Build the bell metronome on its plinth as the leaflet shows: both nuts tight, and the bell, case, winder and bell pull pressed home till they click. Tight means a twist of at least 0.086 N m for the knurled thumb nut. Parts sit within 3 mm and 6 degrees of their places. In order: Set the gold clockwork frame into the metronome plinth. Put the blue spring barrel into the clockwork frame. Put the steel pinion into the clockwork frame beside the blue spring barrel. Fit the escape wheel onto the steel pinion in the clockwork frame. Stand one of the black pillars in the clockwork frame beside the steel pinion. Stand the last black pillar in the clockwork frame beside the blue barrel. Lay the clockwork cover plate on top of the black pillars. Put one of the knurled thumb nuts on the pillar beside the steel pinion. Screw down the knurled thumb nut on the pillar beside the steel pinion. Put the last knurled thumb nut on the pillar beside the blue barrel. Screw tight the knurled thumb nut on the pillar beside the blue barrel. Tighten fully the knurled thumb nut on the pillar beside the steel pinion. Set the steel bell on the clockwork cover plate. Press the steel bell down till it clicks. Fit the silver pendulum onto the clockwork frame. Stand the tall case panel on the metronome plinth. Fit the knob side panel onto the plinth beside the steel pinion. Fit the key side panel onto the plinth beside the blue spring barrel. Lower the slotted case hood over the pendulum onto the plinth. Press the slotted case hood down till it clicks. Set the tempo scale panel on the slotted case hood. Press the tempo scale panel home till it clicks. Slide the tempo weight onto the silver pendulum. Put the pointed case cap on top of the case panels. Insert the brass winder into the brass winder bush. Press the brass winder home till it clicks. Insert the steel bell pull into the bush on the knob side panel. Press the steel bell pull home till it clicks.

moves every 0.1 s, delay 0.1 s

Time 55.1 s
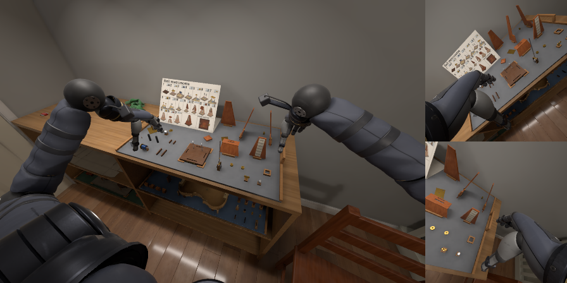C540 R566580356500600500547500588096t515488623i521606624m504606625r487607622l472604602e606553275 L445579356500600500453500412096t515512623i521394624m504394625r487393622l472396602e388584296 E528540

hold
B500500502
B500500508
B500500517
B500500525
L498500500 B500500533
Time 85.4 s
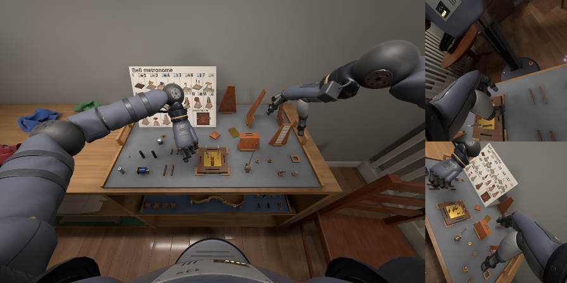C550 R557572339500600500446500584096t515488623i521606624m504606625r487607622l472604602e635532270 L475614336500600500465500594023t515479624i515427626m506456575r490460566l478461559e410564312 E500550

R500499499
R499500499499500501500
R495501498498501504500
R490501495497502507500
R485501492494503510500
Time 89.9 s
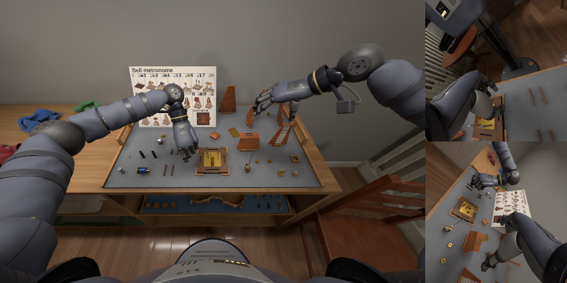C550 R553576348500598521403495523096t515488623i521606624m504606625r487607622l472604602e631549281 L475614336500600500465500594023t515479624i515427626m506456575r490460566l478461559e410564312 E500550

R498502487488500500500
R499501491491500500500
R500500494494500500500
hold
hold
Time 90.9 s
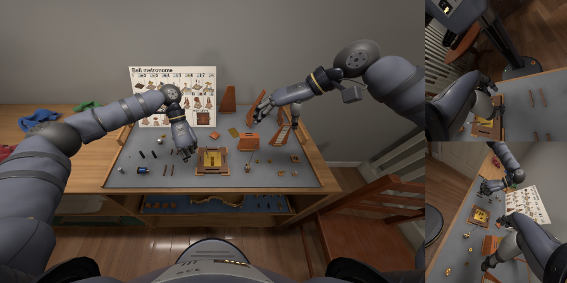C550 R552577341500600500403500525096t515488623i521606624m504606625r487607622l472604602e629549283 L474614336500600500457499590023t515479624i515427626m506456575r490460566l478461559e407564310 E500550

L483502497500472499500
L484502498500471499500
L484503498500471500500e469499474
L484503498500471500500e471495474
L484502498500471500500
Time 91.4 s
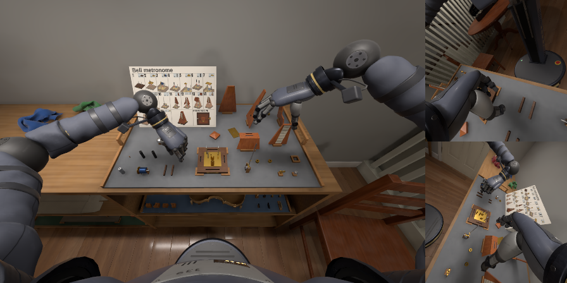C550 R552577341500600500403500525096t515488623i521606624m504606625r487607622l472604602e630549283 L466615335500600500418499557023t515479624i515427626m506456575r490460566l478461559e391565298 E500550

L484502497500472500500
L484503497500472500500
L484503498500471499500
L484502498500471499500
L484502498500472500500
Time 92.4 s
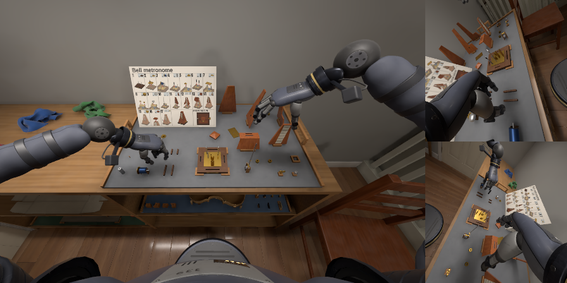C550 R552577341500600500403500525096t515488623i521606624m504606625r487607622l472604602e630549283 L448618332500600500413500450023t515479624i515427626m506456575r490460566l478461559e369559266 E500550

L484502498500471500500
L484503498500471500500
L484503498500471500500
L484502498500471500500
L484502498500471501500
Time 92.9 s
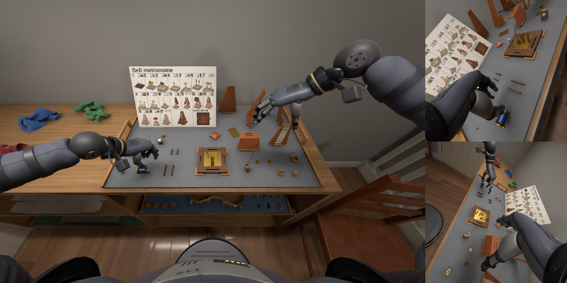C550 R552577341500600500403500525096t515488623i521606624m504606625r487607622l472604602e629549283 L440619331500600500446500416023t515479624i515427626m506456575r490460566l478461559e367557259 E500550

L485503498500471501500
L486504499500472500500
L488509499500477500500e501502504
L491513499500484500500
L495509500500492500500
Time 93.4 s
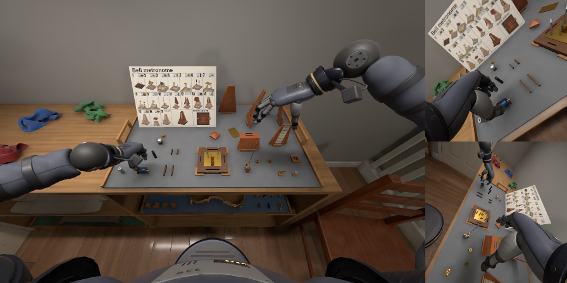C550 R552577341500600500403500525096t515488623i521606624m504606625r487607622l472604602e629549283 L432622330500600500493500400023t515479624i515427626m506456575r490460566l478461559e367558258 E500550

L498503500500497500500
hold
hold
L501510499500500501500
L501519499
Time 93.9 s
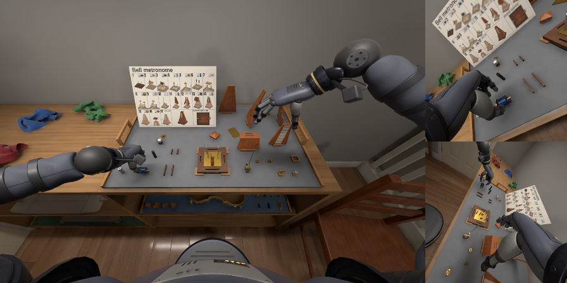C550 R552577341500600500403500525096t515488623i521606624m504606625r487607622l472604602e629549283 L431624330500600500501500400023t515479624i515427626m506456575r490460566l478461559e367558259 E500550

L500522499
L500519499
L500511499
hold
hold
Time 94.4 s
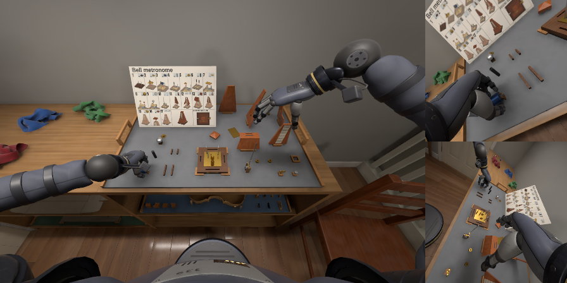C550 R552577341500600500403500525096t515488623i521606624m504606625r487607622l472604602e630549283 L431633330499600500501500400023t515479624i515427626m506456575r490460566l478461559e368562260 E500550

Lt500495500i500506500
Lt500494500i500507500
Li500507500
Lt500495500i500507500
Lt500496500i500507500
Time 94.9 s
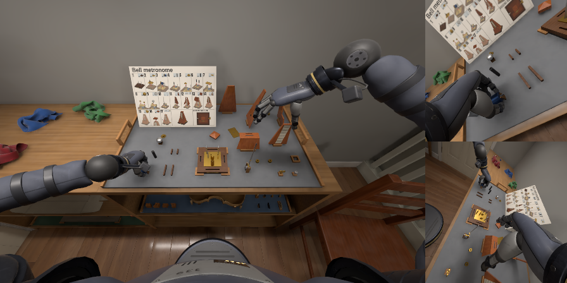C550 R552577341500600500403500525096t515488623i521606624m504606625r487607622l472604602e629549283 L431633330499600500501500400014t515474624i515433626m506457575r490460566l478461559e368561260 E500550

L500500500t500496500i500502499
Lt500495499i501509498
Lt501482494i503521492m500500497r500499498l501500498
Lt503471488i506532486r500500497
Lt504467486i507535483m500500497l501500497
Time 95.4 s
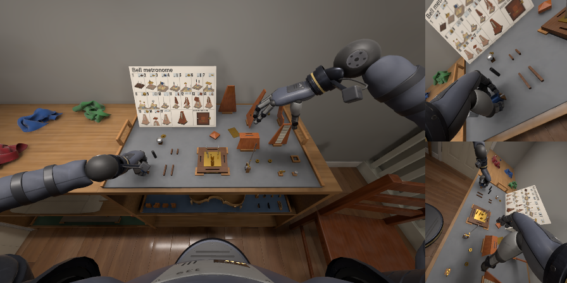C550 R552577341500600500403500525096t515488623i521606624m504606625r487607622l472604602e629549283 L431633330499600500501500400010t515471624i515436626m506456573r490460565l479460558e368561260 E500550

Lm500500497r500500497
L500495500m500500497r500500497l500500498
L500490500m500500497l500500498
L500484500m500500497r500500497l500499498
L500481500
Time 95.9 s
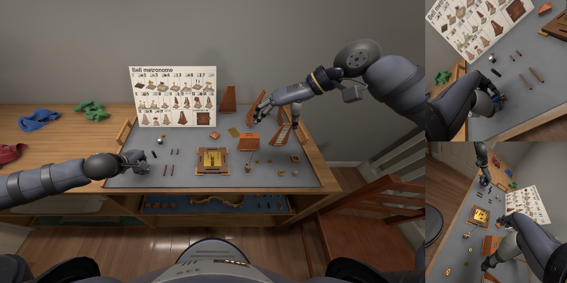C550 R552577341500600500403500525096t515488623i521606624m504606625r487607622l472604602e629549283 L431630330499600500501500400009t515470624i515437626m506456569r491460561l479460555e368561260 E500550

L500487499t503468486m500500497r500499497l500499498
hold
L500499500m500500497l500499498
Lm500500497r499499499l500499498
L501499501
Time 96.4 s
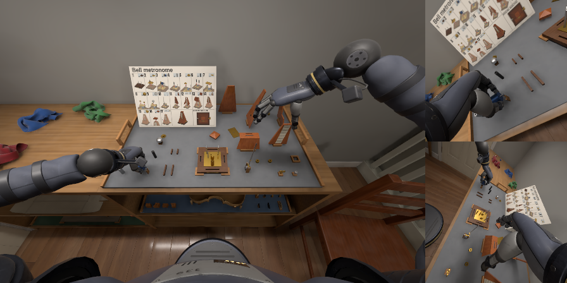C550 R552577341500600500403500525096t515488623i521606624m504606625r487607622l472604602e629549283 L431626330499600500501500400009t515470624i515437626m506456564r490459557l478459552e367559259 E500550

L509494502
L519488504500500501500m500499499r500499499
L530480506
L539475508e517508540
L543476510e524508547
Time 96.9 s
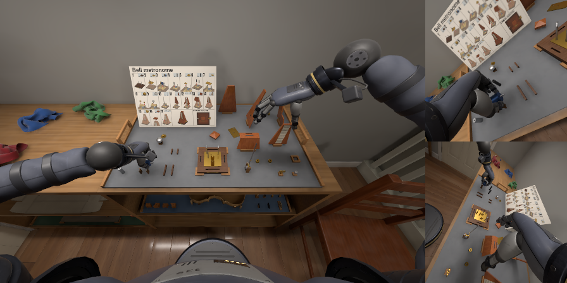C550 R552577341500600500403500525096t515488623i521606624m504606625r487607622l472604602e630549283 L443618333499600500501500400009t515470624i515437626m506455563r490458556l478458551e372563271 E500550

L545480510500500501500e528510549
L547485510e533511549
L548490510500500501500e539510548
L549495510e544510545
L550499511e546510540
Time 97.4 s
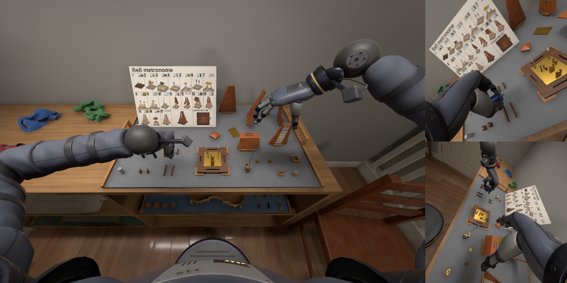C550 R552577341500600500403500525096t515488623i521606624m504606625r487607622l472604602e629549283 L468611338497600500501500400009t515470624i515437626m506455563r490458556l478458551e390568296 E500550

L550503511e547510535
L549505510501500501500e547510530
L549509510e548511525
L548512510e548510520
L545514509500499500500e545510515
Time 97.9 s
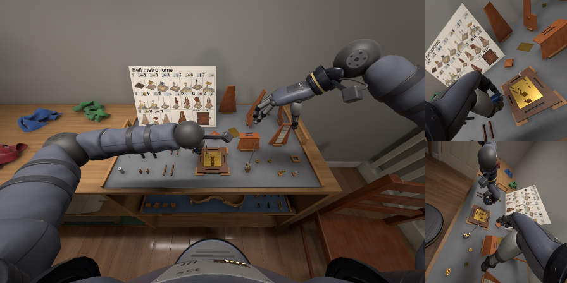C550 R552577341500600500403500525096t515488623i521606624m504606625r487607622l472604602e629549283 L494615344496600500501500400009t515470624i515437626m506455563r490458556l478458551e416573312 E500550

L539515508e540508511
L525516505500500500500
L510515502
L501509500
hold
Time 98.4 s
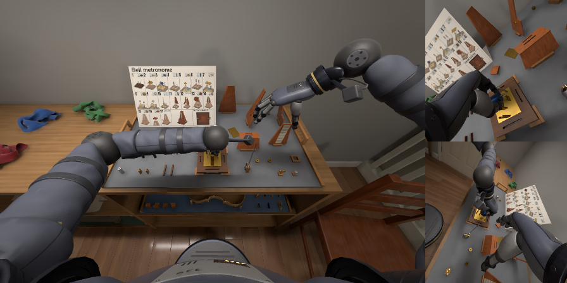C550 R552577341500600500403500525096t515488623i521606624m504606625r487607622l472604602e629548283 L506622347495600499502499400009t515470624i515437626m506455563r490458556l478458551e427576314 E500550

hold
hold
L500502500
L500505500500501499500
L500506500
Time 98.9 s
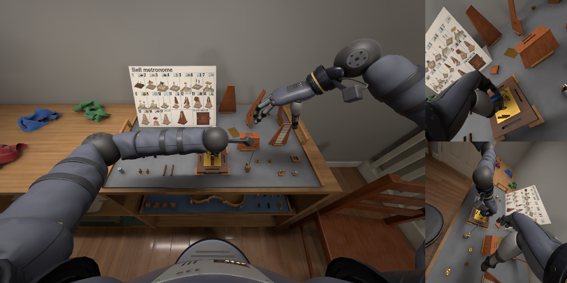C550 R552577341500600500403500525096t515488623i521606624m504606625r487607622l472604602e629548283 L506623346496600500502500400009t515470624i515437626m506455563r490458556l478458551e427577314 E500550

L500506500
hold
hold
hold
L500505499
L500510500
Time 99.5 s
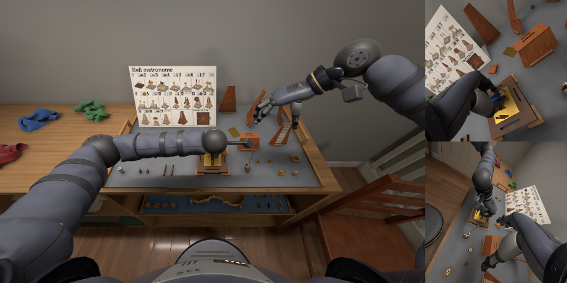C550 R552577341500600500403500525096t515488623i521606624m504606625r487607622l472604602e629549283 L506625347497600500501500400009t515470624i515437626m506455563r490458556l478458551e427579313 E500550

L500512500
L500510500
hold
L500501499
hold
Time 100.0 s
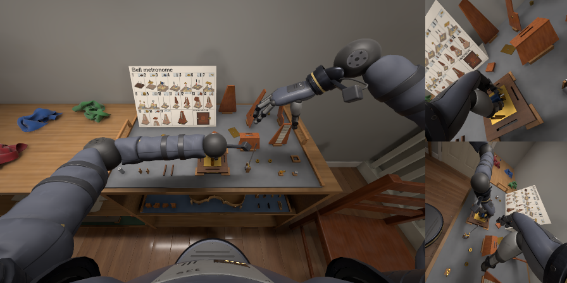C550 R552577341500600500403500525096t515488623i521606624m504606625r487607622l472604602e629549283 L506629347497600499501500400009t515470624i515437626m506455563r490458556l478458551e427580312 E500550

hold
Lt501483495i503519494
Lt501500500i500501500
Lt500502500i500499500
Lt500503500i500498500
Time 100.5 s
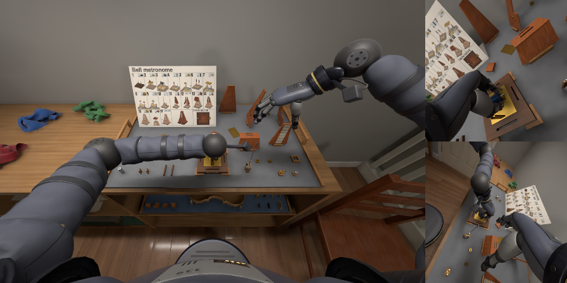C550 R552577341500600500403500525096t515488623i521606624m504606625r487607622l472604602e629549283 L506629347497600499501500400011t515471624i515435626m506455563r490458556l478458551e427581312 E500550

Lt500503500i500497500
Lt500505500i500495499m500500502r500501502l500501501
Lt500503500i500495499m500503504r500503503l501503503
Li500497499m500501508r500501506l500502505
Li500499500m500502508r500501504l500501503
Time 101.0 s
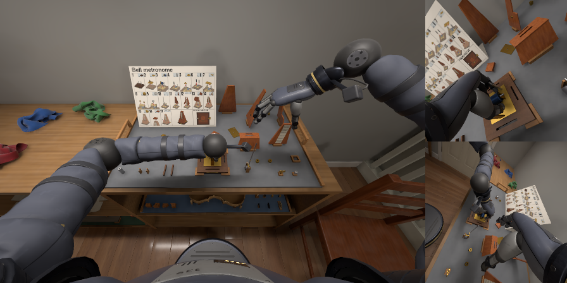C550 R552577341500600500403500525096t515488623i521606624m504606625r487607622l472604602e629549283 L506629346497600499501500400018t515476624i515429625m506457567r490460559l479461554e427581312 E500550

Li500501500m500500506r500500504l500500502
L500493501m500500502l501500502
L500482500m500499502r500500502
L492473498500502501500t500499500m500499502r500499503l501500504e491484504
L476470496500506502500t501488498i502511498m500499501r500499501l500500502e474479500
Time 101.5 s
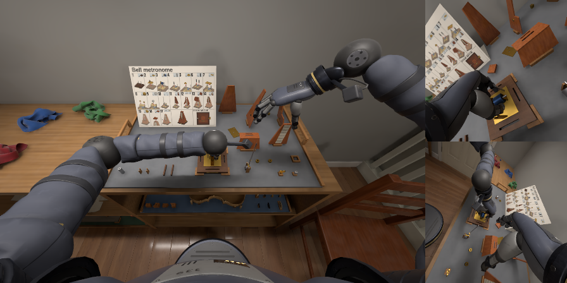C550 R552577341500600500403500525096t515488623i521606624m504606625r487607622l472604602e629549283 L506624346497600500500500400018t515476624i515429625m507457573r490460564l479461557e427579313 E500550

L461470494500509503500t499500500i500503500m500500501r500500502l500500502e458478493
L452471492500511503500t500490498i501510498r499500500e449478486
L447473491500512503500t502477492i503522492m500500497r500500498l500500498e444478478
L445477491501513504500t500495499i500505499m499500500r500499500l501500500e441479470
L444483490501513504500t499509503i498491503m500500501r500500501l500500501e442480462
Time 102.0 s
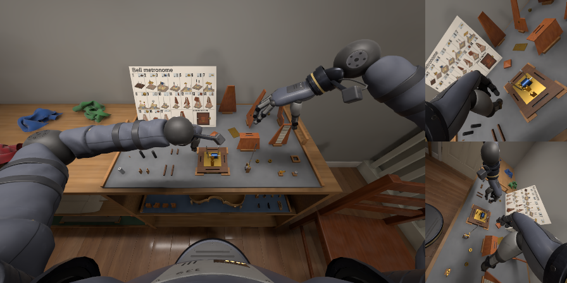C550 R552577341500600500403500525096t515488623i521606624m504606625r487607622l472604602e630549283 L480608342491600502479500402000t516459620i517447621m506457572r490460564l479461558e399566304 E500550

L443489490501513504500t499514504e444482454
L441494490501513504500i499491502
L440498490501513503500
L440502489501513503500
L440505489501513504500
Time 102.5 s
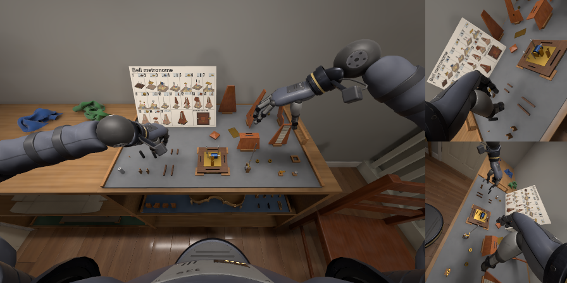C550 R552577341500600500403500525096t515488623i521606624m504606625r487607622l472604602e630549283 L451605337486599507459501409013t515473624i515434625m507457574r490460566l478461560e377559281 E500550

L441510490501513504500
L443517490502512503500
L444522491502512503500
L445525491502513503500
L452527492502512502500
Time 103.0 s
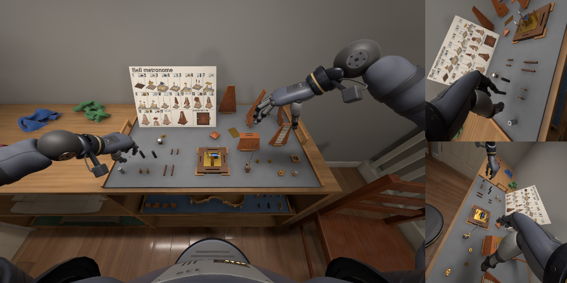C550 R552577341500600500403500525096t515488623i521606624m504606625r487607622l472604602e630549283 L418615332482597515437500423013t515473624i515434625m507457574r490460566l478461560e364549244 E500550

L463529493502509502500
L476523496501506502500
L490511498
hold
L501500500
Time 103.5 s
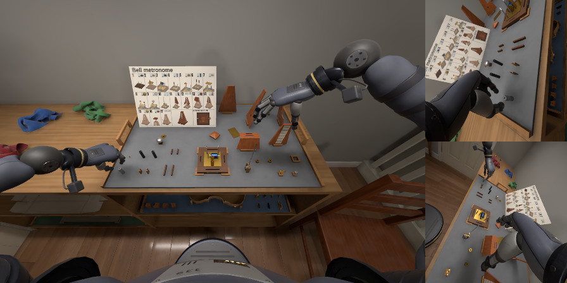C550 R552577341500600500403500525096t515488623i521606624m504606625r487607622l472604602e630549283 L406624330482597518430500429013t515473624i515434625m507457574r490460566l478461560e364547239 E500550

L500500500
L500504500
L500511500
L500515500
L500514500
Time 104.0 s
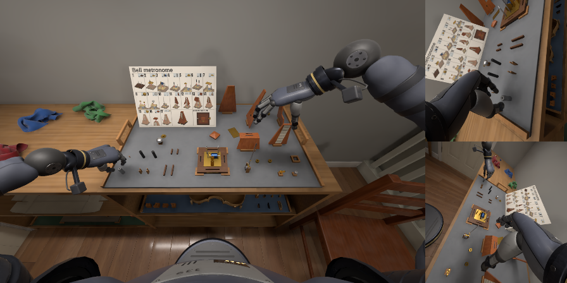C550 R552577341500600500403500525096t515488623i521606624m504606625r487607622l472604602e630549283 L406627330481597518430500429013t515473624i515434625m507457574r490460566l478461560e364548240 E500550

L501510499
L501505499
hold
hold
Lt500494500i500504500
hold
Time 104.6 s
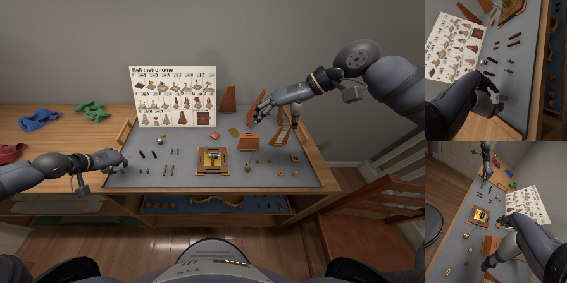C550 R552577341500600500403500525096t515488623i521606624m504606625r487607622l472604602e629549283 L407630329481597518430500429013t515473624i515434625m507457574r490460566l478461560e364549242 E500550

Li500504500
Lt500495500i500504500
Lt500496500i500504500
Lt500496500i501505500
Lt500499500i500501500
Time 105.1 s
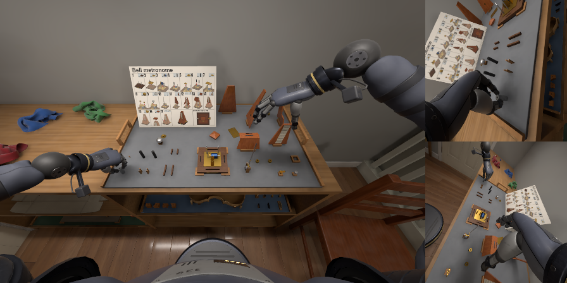C550 R552577341500600500403500525096t515488623i521606624m504606625r487607622l472604602e629549283 L407630329481597518430500429003t515466625i515439626m507457574r490460566l478461560e364549242 E500550

Lt500495498i501505498m500500499r500500499l501500499
Lt501490497i501509497m500500497r500500497l501500497
Lt501488496i502511496
L500498500m500500497r500500497
L500494500t500492498i501507498m500500497r500500497l501500497
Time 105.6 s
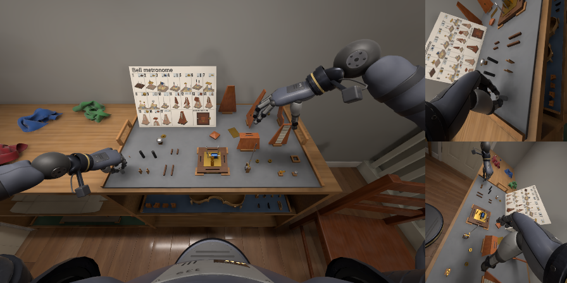C550 R552577341500600500403500525096t515488623i521606624m504606625r487607622l472604602e630549283 L407630329481597518430500429000t515464624i516441625m507457571r490460563l479461557e364549241 E500550

L500489500t500496499i500504499m500500497
L500484500m500500497r500500497l500500498
L500485500m500500497r500499498l500499499
L500492500
hold
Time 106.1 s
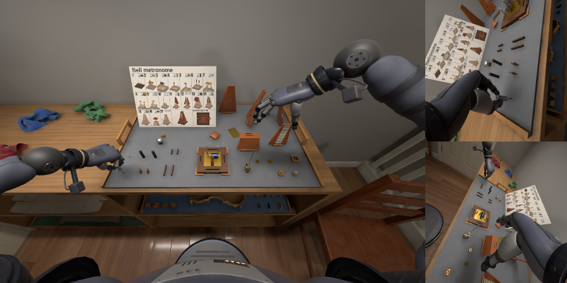C550 R552577341500600500403500525096t515488623i521606624m504606625r487607622l472604602e629549283 L406624330481597518430500429001t515465624i516440625m507456567r490459560l479460554e364547239 E500550

hold
L510495502500498500500t501494498r500499500
L521489504500495500500i501506498r500499499l500500499
L534481506501492500500t501493498m500499499
L543477508501490500500
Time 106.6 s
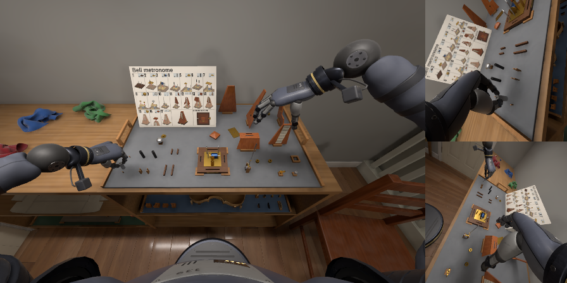C550 R552577341500600500403500525096t515488623i521606624m504606625r487607622l472604602e630549283 L415620331480597517435500424001t515464624i516441625m507456566r490458559l479460553e364549243 E500550

L547477508500489500500i501507498l500499499
L547479509500488500500t501491498i501508498m500500499r500499499e507513544
L549483509501488500500t501490497i501510497m500500498r500499498l500499499e512513552
L550488509501489500500t502489496i502511496l500499499
L552494509500489500500t501490497i501510497m500500498
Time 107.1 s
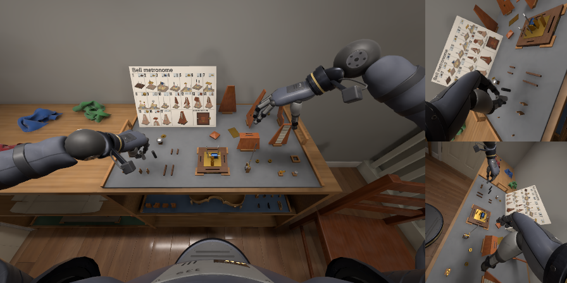C550 R552577341500600500403500525096t515488623i521606624m504606625r487607622l472604602e630549283 L440610336477596514452501413000t515464624i516441625m507455564r490457557l478458552e370556267 E500550

L553497510500489500500t502489496i502511496r499499499l500500499
L553499510500489500500t501487496i502512496e541517562
L552500509500489500500t501489497i502510497e549514558
L553500509501489500500t501494498i501506498e554513553
L553500508501489500500r500501500
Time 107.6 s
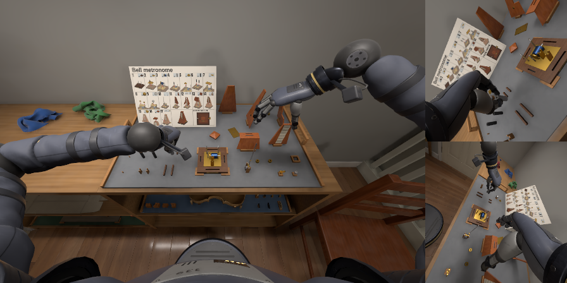C550 R552577341500600500403500525096t515488623i521606624m504606625r487607622l472604602e629549283 L468609341475596509471501404000t516463624i516441625m507455563r489457556l478458551e393565299 E500550

L553500509501489500500m499500501r500501501l501500501
L553500509500489500500i500506498
L550501509500489500500
L545502508501490500500e554502519
L529507504e534503509
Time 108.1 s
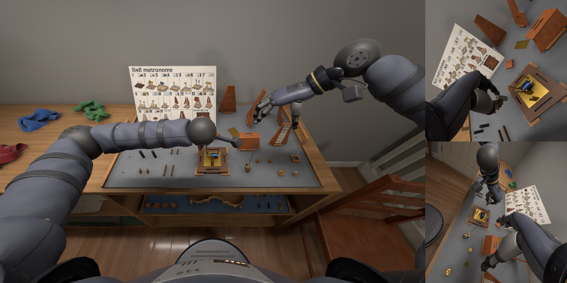C550 R552577341500600500403500525096t515488623i521606624m504606625r487607622l472604602e629549283 L493609345474596504489502401001t516464624i516441625m506455564r490458557l478458552e419570314 E500550

L512511501e513505502
L501509500500500500500t500492498i501507498m500500501
Lt500494498i501506498
hold
hold
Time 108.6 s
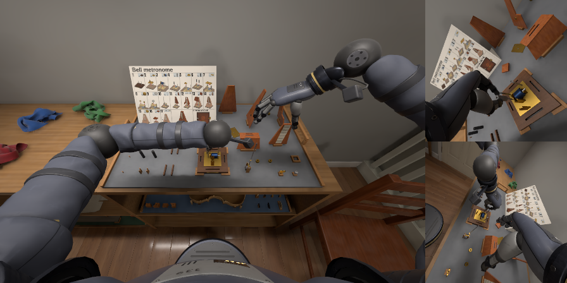C550 R552577341500600500403500525096t515488623i521606624m504606625r487607622l472604602e630549283 L498613346474596504492502400001t516464624i516441625m506456565r490458557l478458552e428571316 E500550

L500502500l500501501
L500505500
L499506500
L500505500
L500503500
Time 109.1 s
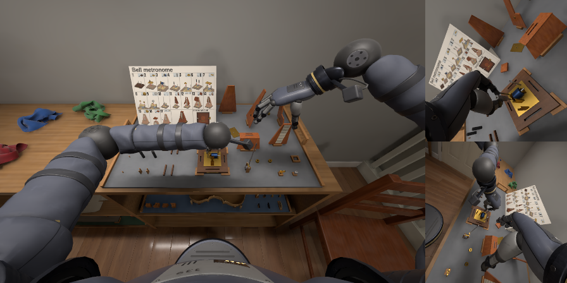C550 R552577341500600500403500525096t515488623i521606624m504606625r487607622l472604602e629549283 L498615346474596504492502400001t516464624i516441625m506455565r490458557l478459553e428572316 E500550

hold
hold
L500507500
L500514500t500496499i500504499m500500501r500500501
L500517500m500500502r500501502l501500501
